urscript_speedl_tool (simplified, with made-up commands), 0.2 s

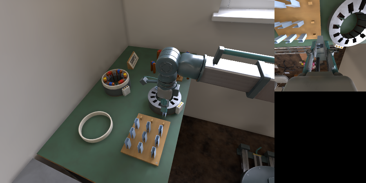R 75 501 402, 0 100 0, 38 0 92, 20. Base. Camera 620, -6 70 71, 100 9 0

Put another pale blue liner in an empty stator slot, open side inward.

speedl(in_tool([0.043, 0.233, -0.034, 0.01, 0.00, 0.12]), a=5)
rq_move(216)
set_base([0.000, 0.000, 0.00])
